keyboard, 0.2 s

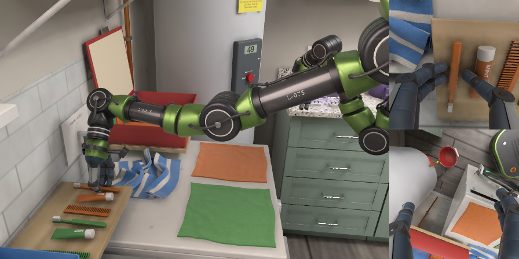R 388 435 1248, -16 98 13, 31 18 -93, 126, tips 0 -75 146, 12 74 147, -12 74 147. L -259 560 815, 0 100 0, -17 0 -99, 23, tips 0 20 145, 12 -19 146, -12 -19 146. Base. Camera 628, 0 42 91, 100 -1 0

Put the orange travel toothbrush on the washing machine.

L> x2 thumb 0 -2 0 index 0 2 1 middle 0 2 1
